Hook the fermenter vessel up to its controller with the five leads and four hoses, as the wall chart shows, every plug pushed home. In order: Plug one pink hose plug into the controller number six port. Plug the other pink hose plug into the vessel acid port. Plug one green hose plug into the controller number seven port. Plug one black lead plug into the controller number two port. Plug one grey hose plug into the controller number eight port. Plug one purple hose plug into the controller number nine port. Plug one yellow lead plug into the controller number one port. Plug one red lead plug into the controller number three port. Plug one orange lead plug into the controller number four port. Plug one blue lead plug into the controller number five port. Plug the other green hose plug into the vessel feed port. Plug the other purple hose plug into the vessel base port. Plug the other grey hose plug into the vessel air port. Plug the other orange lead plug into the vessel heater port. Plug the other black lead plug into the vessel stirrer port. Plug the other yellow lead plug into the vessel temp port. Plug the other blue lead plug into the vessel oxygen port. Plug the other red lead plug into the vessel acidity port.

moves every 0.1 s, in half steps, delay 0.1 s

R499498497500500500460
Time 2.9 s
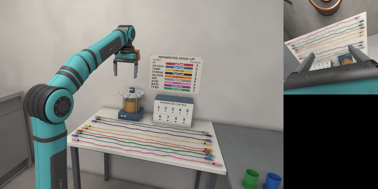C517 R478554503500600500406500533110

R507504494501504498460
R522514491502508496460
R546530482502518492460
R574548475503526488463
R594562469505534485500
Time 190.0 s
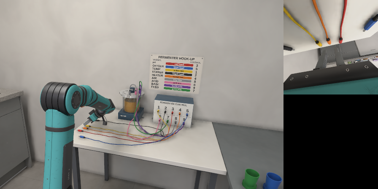C517 R404653547427567517477500403025

R499542497
R499532497
R501518498
hold
hold
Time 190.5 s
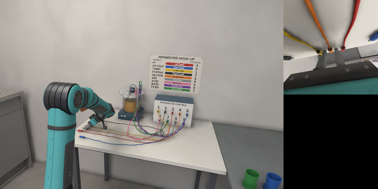C517 R404661547427567517477500403025

hold
R501498498500500500475
hold
hold
hold
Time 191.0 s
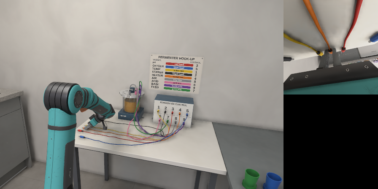C517 R404661547427567517477500403012

R499494497
R501480498500502500500
R503458499501502498500
R512428503499508493500
R522406506496514485500
R531402510495522478500
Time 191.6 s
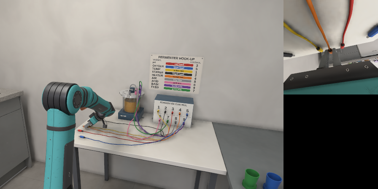C517 R404656547428568518476500403012

R538412514496530471500
R541434515497534470500
R545450517498538468500
R548464516499538469500
R550470517501540470500
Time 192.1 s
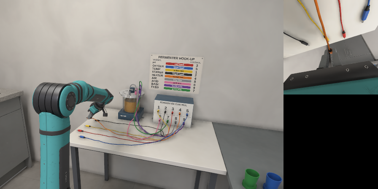C517 R412641550446580527457502410012

R550476517505540471500
R551480518507540470500
R551482518509540471500
R553484519511540472500
R557486520512542475500
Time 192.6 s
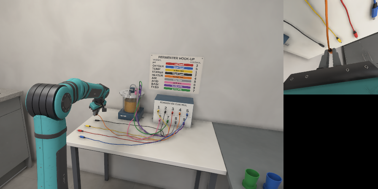C517 R422636554473588540436515425012

R559488519514542476500
R561490520516540475500
R564492519516540475500
R568494521520540476500
R571496523522538477500
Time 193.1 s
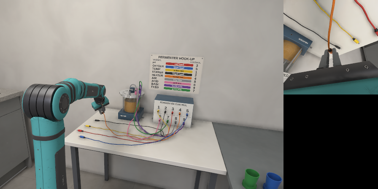C517 R434634558502586552421533448012

R576498523525538476500
R580502522525538476500
R586508523525538479500
R592516521527536480500
R599528520529536481500
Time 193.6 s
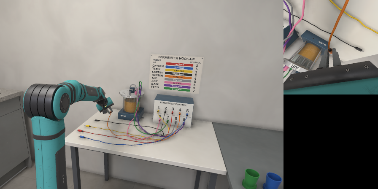C517 R449635563530574560418552477012

R602542518529536481500
R606558519530534483500
R605570526527530486500
R596574541523524489500
R579570553515518492500
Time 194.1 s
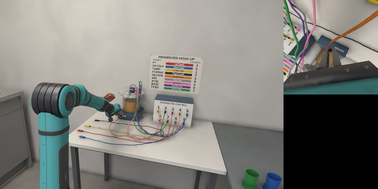C517 R469643568552557563422562508012

R556554555
R536536546
R518516528
hold
hold
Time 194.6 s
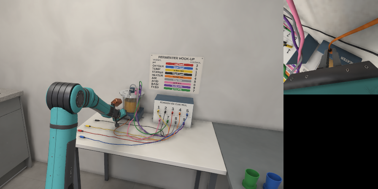C517 R481654577559551562426564518012

hold
hold
R501500507
R504500515500502500500
R506500520
R506498520
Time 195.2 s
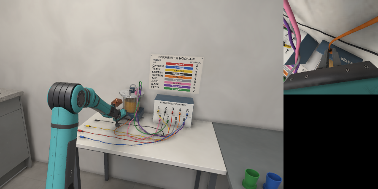C517 R481654579559551562426564518012

R506496520500500500500
R506496520
R508498521
R508498526
R509498528
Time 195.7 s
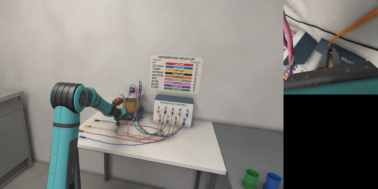C517 R482654583560551561426564518012

R510500531503498499500
R509500524
hold
R509498524
hold
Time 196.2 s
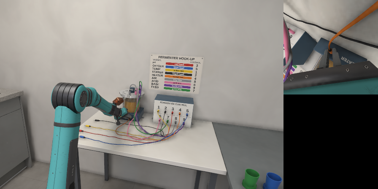C517 R482654584560552560426564518012

hold
R505498509
R502498496504496500500
R501498494
hold
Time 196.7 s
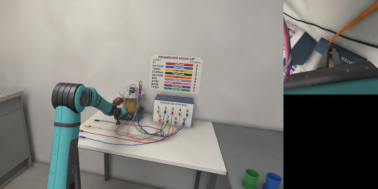C517 R482654584560552560426564518012

R500496496
hold
hold
R500496496500500500513
hold
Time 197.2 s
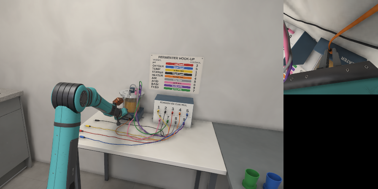C517 R482655584559552562426564518014

hold
hold
R499496497
R488488492
R472474484497498501500
R443456475493494501500
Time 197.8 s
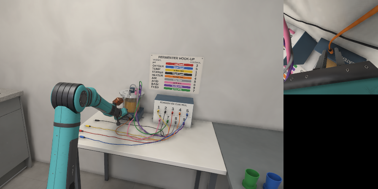C517 R482654584560552561426564518025

R420444469485488504500
R405444471477478507500
R403448476471472510500
R406458484468466511500
R412466489469464514500
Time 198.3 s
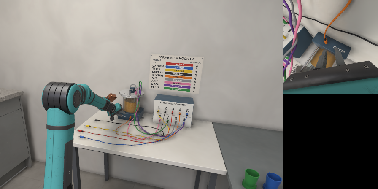C517 R467645579552560561423564504025

R417474494470464517500
R423478494471464519500
R427480496474462523500
R431484496475462524500
R436486499477460525500
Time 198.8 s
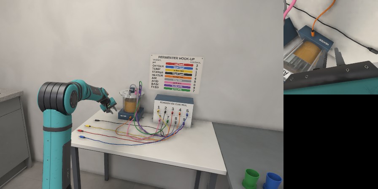C517 R450640577530577556420552472025

R441490499477460525500
R445492498479460525500
R448492498481460526500
R452494499485460526500
R453496500485460526500
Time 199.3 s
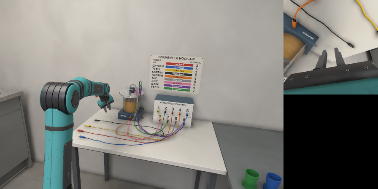C517 R438638577502588548424533444025

R458498500487460527500
R461498499489460528500
R464498501491458529500
R464500501493458530500
R466502502494460531500
